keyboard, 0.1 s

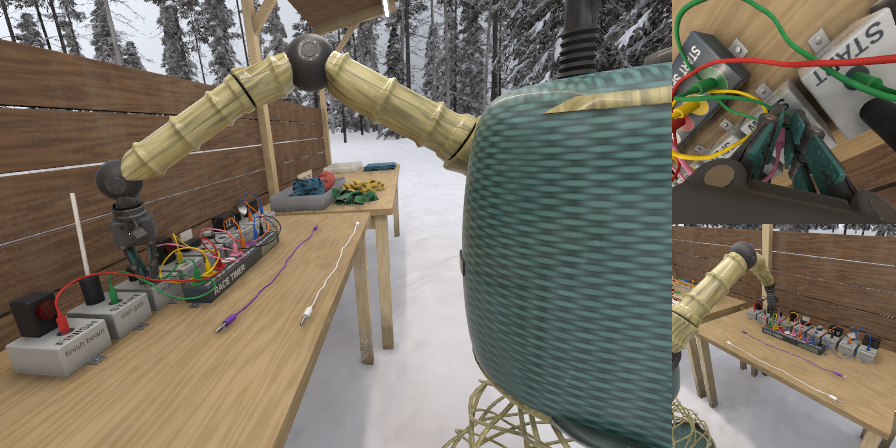R -481 280 742, -6 99 15, -93 0 -36, 12. Base. Camera 368, -2 26 97, 100 9 0

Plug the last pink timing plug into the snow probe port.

> r2 x12
